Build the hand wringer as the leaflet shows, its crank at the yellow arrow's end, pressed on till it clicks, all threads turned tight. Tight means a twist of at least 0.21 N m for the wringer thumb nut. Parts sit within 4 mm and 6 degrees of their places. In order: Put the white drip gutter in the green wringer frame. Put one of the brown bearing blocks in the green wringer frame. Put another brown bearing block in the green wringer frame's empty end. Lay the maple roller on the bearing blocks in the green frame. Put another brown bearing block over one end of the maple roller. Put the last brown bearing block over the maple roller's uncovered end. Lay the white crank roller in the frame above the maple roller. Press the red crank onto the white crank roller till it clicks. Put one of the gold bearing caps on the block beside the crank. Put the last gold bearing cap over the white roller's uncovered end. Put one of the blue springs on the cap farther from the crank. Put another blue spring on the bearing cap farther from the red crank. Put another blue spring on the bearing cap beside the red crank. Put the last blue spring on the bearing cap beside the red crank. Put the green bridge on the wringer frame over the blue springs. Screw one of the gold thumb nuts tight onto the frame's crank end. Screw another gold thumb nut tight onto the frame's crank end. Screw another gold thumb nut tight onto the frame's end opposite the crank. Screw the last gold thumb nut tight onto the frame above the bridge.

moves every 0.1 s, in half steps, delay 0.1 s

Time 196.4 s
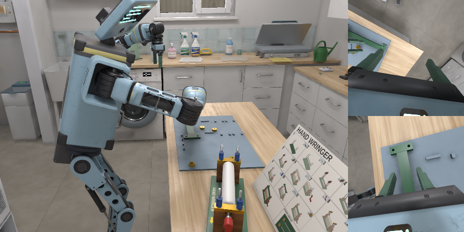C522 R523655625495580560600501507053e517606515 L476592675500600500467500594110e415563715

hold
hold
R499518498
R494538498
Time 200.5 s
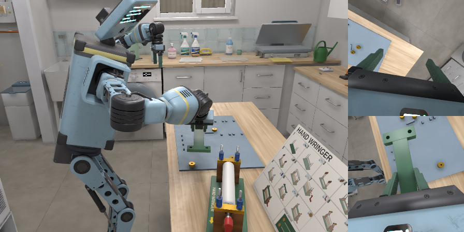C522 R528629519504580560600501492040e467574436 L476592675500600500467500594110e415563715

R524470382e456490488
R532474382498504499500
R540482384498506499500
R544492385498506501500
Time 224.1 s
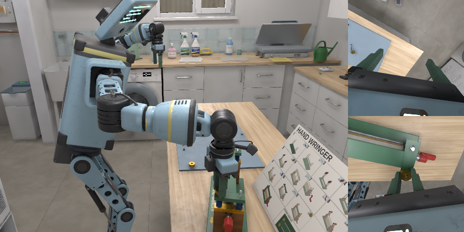C522 R536633419499600499517499401025e460575434 L476592675500600500467500594110e415563715

R500500500500604500500
R500500500500606500500
R500500500500606500500
R500500500501604498500
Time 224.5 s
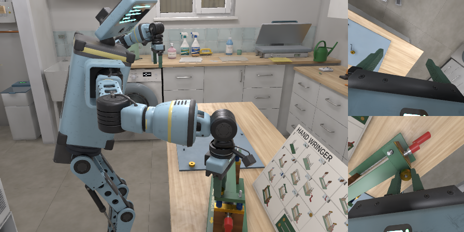C522 R536633419499600499442499418025e460574434 L476592675500600500467500594110e415563715

R500500500501604498500
R500500500501604498500e501506498
R500500500501604498500
R500500500501606498500
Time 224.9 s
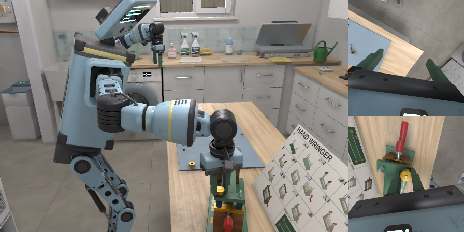C522 R536633419499600498402499482025e460574434 L476592675500600500467500594110e415563715

R500500500501604498500
R500500500501606498500
R500500500501606498500
R500500500501604498500e496504499
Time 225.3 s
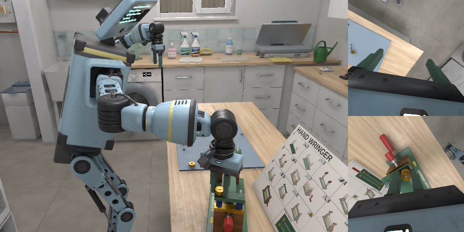C522 R536633419499600498418500557025e460574434 L476592675500600500467500594110e415563715

R500500500501600498500
R500500500501584498500
R500500500501564498500
R500500500501536498500
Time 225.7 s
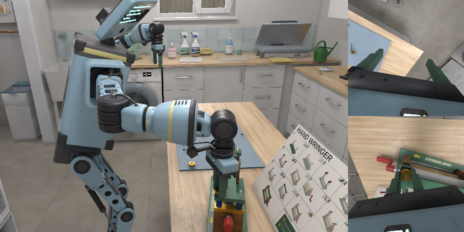C522 R536633419499600499475501597025e460574434 L476592675500600500467500594110e415563715

hold
hold
R500500500500476500510
R500500500500450500500
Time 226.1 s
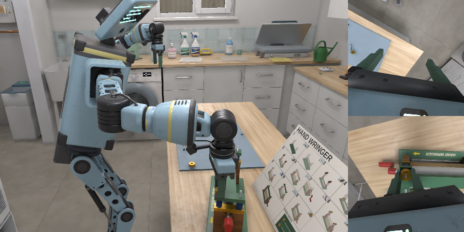C522 R536633419499600499491501600025e460574434 L476592675500600500467500594110e415563715

R500500500500424500500
R501500498500406500500
R501500498500398500500e498506499
R500500500500396500500
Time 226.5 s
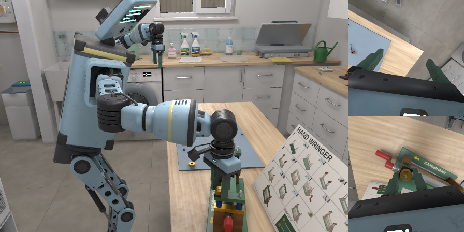C522 R536633418499600499442500582035e460574434 L476592675500600500467500594110e415563715

R502500501500396500500
R500500500500396500500
R500500500500396500500
R500500500498396499500
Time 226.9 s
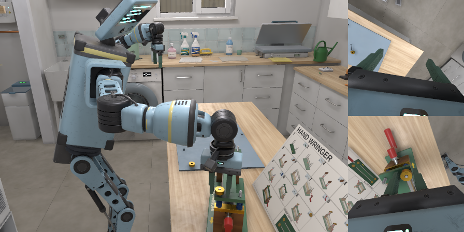C522 R536633418499600499402499517035e460574434 L476592675500600500467500594110e415564715

R500500500498396499500e501504498
R500500500500394500500
R502500501500394500500
R500500500500396500500
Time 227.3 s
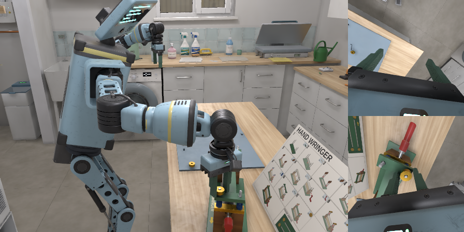C522 R536633418500600499418499443035e460575434 L476592675500600500467500594110e415563715

R499500502500396500500
R498500499500396500500
R500500500500396500500e498504499
R501500498498396499500
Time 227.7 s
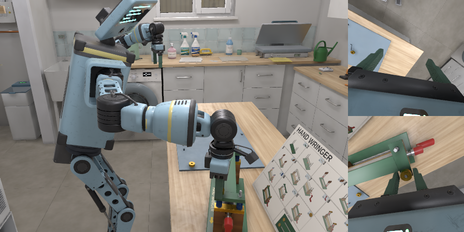C522 R536633419499600499482499402035e460574434 L476592675500600500467500594110e415563715

R502500501498396499500
R500500500499396502500
R500500500499396502500
R500500500500396500500e496506499
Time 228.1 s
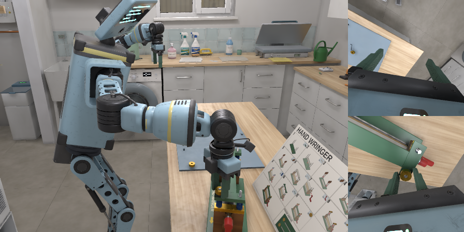C522 R536633418499600499556499417035e460574434 L476592675500600500467500594110e415563715

R500500500500396500500
R500500500500396500500
R500500500499394502500
R500500500500396500500
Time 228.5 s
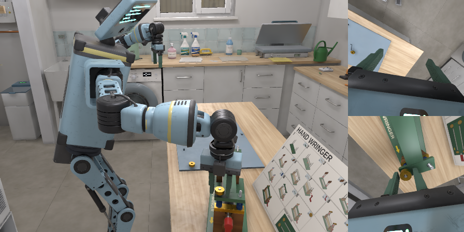C522 R536633418500600499598500481035e460575434 L476592675500600500467500594110e415563715

R500500500500396500500
R500500500500396500500
R500500500500396500500e498506499
R500500500498398499500
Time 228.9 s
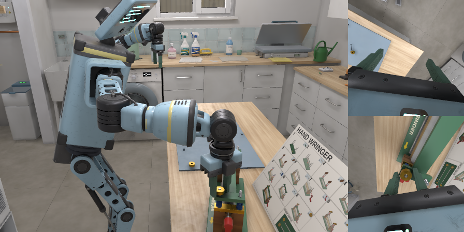C522 R536633418500600499583501555035e460574434 L476592675500600500467500594110e415563715

R500500500498414499500
R500500500499440502483
R500500500499488502500
R500500500500536500500
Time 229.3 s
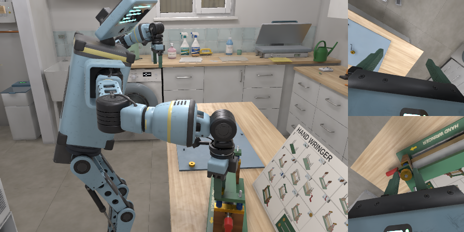C522 R536633418499600499534501594027e460574434 L476592675500600500467500594110e415563715

R500500500500574500500
R500500500500596500500
R500500500501604498500e501504498
R500500500501604498500
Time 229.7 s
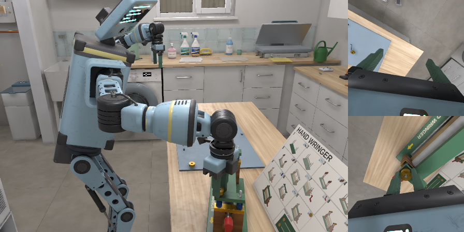C522 R536633418499600499574501568027e460574434 L476592675500600500467500594110e415563715

R500500500501604498500
R500500500501604498500
R500500500501604498500
R500500500501604498500
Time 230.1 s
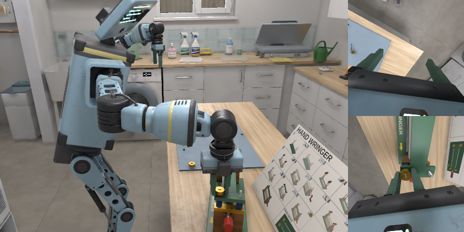C522 R536633418499600498600501496027e460574434 L476592675500600500467500594110e415563715

R500500500501606498500e501506498
R500500500501606498500
R502500501501604498500
R500500500501604498500
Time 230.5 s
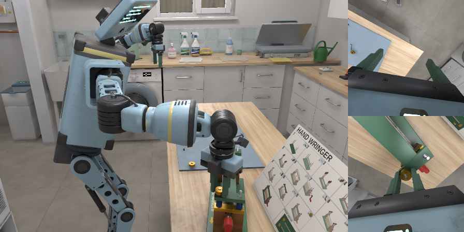C522 R536633418499600499568500427027e460575434 L476592675500600500467500594110e415563715

R502500501501606498500
R502500501501606498500
R501500498500604500500e500504500
R501500498500604500500
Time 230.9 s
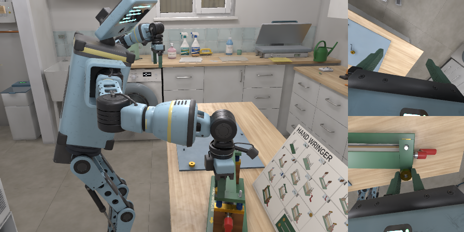C522 R536633419499600499497499400027e460574434 L476592675500600500467500594110e415563715

R502500499500604500500
R502500499501606498500
R501500498501606498500
R501500498501606498500e499506498
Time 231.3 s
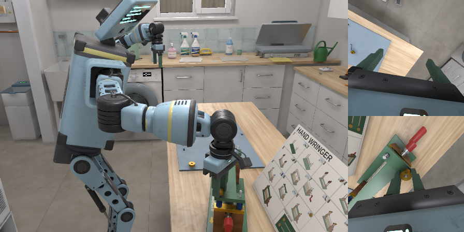C522 R536633419499600499428499431027e460574434 L476592675500600500467500594110e415564715

R501500498500604500500
R501500498500604500500
R501500498501604498500
R501500498501606498500
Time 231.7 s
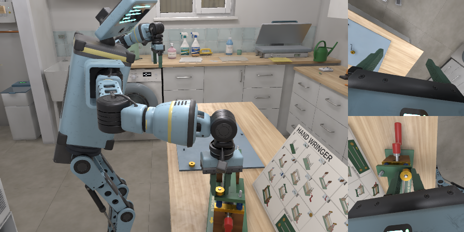C522 R536633419499600499400499502027e460575434 L476592675500600500467500594110e415563715

R501500498500606500500
R501500498500604500500
R501500498501604498500e496504499
R501500498501602498500
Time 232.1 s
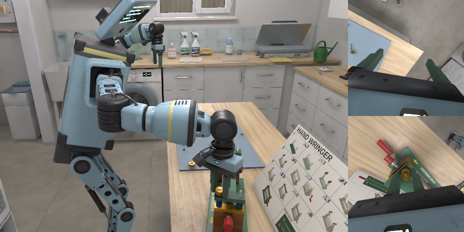C522 R536633419499600499430500571027e460574434 L476592675500600500467500594110e415563715

R501500498500586500500
R501500498500564500500
R500500500500536500500
hold
